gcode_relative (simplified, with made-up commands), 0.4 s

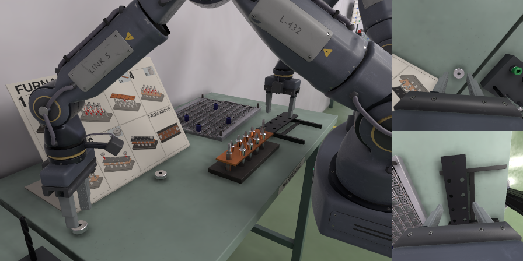R 369 -309 58, 0 0 -100, -99 15 0, 72. L 542 421 44, 0 0 -100, -41 91 0, 44. Base. Camera 100 716 418, 47 -79 -39, -86 -51 -1

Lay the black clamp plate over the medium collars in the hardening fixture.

T1 G91 G1 X0.3 Y1.2 Z-4.4 A0.0 B0.0 C0.3 S71.7
